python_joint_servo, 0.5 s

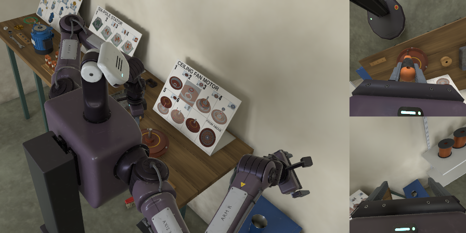R joints 81 112 -53 127 -60 -4 -39, 464 -462 426, 81 -9 -57, -34 -88 -33, 110. L joints 122 55 -118 138 -75 9 145, 340 193 208, 4 -1 -100, 42 91 0, 31. Torso joints 821. Base. Camera -334 -700 1266, 53 52 -67, 75 -65 9
right.servo_j([1.406, 1.958, -0.931, 2.216, -1.044, -0.063, -0.688])
right.gripper.move(0.110)
left.servo_j([2.137, 0.967, -2.065, 2.402, -1.308, 0.164, 2.526])
left.gripper.move(0.031)
torso.move(0.821)
base.move(0.000, 0.000, 0.000)

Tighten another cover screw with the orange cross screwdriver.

right.servo_j([1.406, 1.954, -0.925, 2.213, -1.051, -0.062, -0.687])
left.servo_j([2.181, 0.965, -2.130, 2.385, -1.261, 0.199, 1.617])
left.gripper.move(0.022)
torso.move(0.819)
